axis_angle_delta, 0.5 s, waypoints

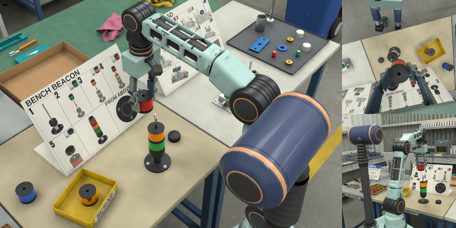R 460 159 310, 1 1 -100, -31 95 1, 55. Base. Camera -315 522 1100, 61 -36 -71, -51 -86 0

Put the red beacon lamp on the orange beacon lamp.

position: -1.3 -3.2 -2.4; rotation: -0.82 0.58 0.02 0.5; gripper: 4.4
base: 0.0 0.0 0.0
